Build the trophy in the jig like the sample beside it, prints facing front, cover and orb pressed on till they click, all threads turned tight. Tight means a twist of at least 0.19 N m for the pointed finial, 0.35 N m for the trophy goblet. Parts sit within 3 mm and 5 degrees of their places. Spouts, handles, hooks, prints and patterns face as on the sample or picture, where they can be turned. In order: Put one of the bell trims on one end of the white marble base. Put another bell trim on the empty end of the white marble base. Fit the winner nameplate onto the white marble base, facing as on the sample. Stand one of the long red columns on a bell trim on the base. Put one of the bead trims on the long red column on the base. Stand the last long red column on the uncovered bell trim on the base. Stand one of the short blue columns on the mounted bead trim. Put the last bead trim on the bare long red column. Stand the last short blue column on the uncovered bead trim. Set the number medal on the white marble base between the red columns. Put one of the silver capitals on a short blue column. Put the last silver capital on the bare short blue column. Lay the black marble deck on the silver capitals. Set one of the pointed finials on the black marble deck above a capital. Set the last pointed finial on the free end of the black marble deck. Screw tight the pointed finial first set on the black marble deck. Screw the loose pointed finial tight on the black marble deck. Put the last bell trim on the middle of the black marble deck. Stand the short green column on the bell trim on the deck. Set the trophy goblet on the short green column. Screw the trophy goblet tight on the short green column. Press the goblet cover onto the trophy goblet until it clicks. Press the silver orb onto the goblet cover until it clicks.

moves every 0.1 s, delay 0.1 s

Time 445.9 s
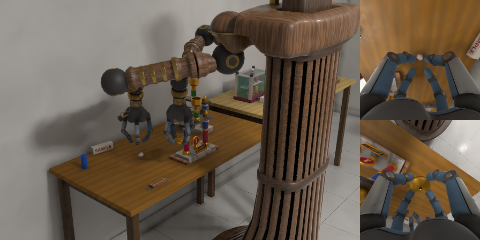C521 R498706733499600499417499444053t500464679i537500679m500537679r464500679e534599825 L446721758500600500401500490040t500530679i529500678m500470678r470500679e439618659

R512453522e519469522 L505520504
R513455523e522471523 L504515502501501500500
R513455525e525473524 L502507501
R515457528e529474526 L501502500
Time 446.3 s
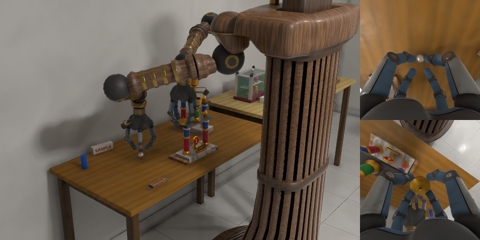C521 R503685742499600499418499443053t500464679i537500679m500537679r464500679e542585835 L448731760500600500400500492040t500530679i529500678m500470678r470500679e440624663

R516459530e532475526
R517462533e535478526
R519467535e539481527
R520474537e541486526
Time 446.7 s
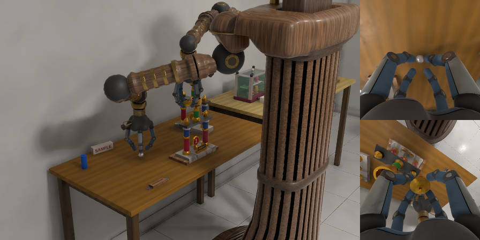C521 R509667756499600499418499443053t500464679i537500679m500537679r464500679e556573846 L448732760500600500400500492040t500530679i529500678m500470678r470500679e440624663

R519482538e541492525
R517494533e534498520
R514504525e525503515
R508507514e514506510
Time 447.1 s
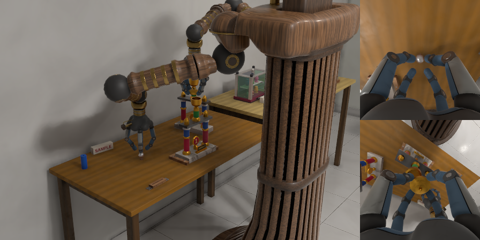C521 R517660772500600499418499443053t500464679i537500679m500537679r464500679e573569857 L448732760500600500400500492040t500530679i529500678m500470678r470500679e440624663

R504507507t500503499i495501498e505505504 L501499499
R502505502500500500500e501503501
hold
hold
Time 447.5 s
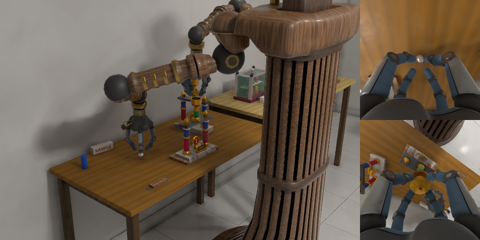C521 R519663776500600499418499443053t500464679i537500679m500537679r464500679e577570859 L448732760500600500400500492040t500530679i529500678m500470678r470500679e440624663

R502502499 L501502500
R502505499 L501506500
R502507499501500500500 L501510500
R502508500501500501500 L501512500
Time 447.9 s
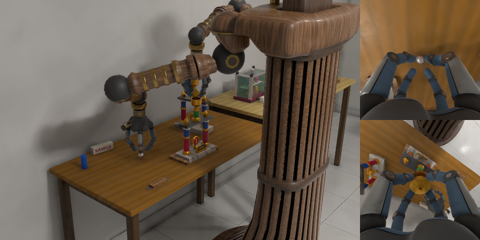C521 R519664776500600499417499444053t500464679i537500679m500537679r464500679e577571859 L448733760500600500400500492040t500530679i529500678m500470678r470500679e440625663

R501507500 L501514500
R501506500 L501513500
R502504499 L501510500500500501500
R502503500 L501507500
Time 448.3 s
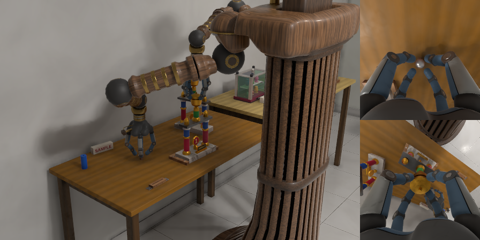C521 R519667776499600500418499443053t500464679i537500679m500537679r464500679e576573859 L448740760500600500400500492040t500530679i529500678m500470678r470500679e441629664

L502503500
R501500500
hold
hold
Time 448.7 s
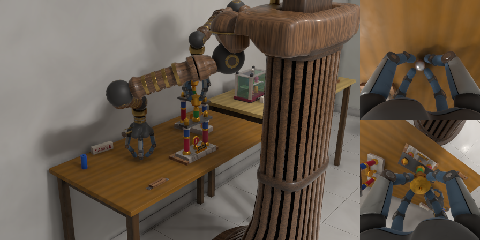C521 R519668776499600500418499443053t500464679i537500679m500537679r464500679e576573859 L448742760500600500400500492040t500530679i529500678m500470678r470500679e441630664

Rt500505498i491500496m500491496r508500497
Rt500514494i478500490m500478490r521500491
R501500500t500524487i465500480m500465480r534500481
R502501500t500529484i459501475m500459475r540500475
R502503500
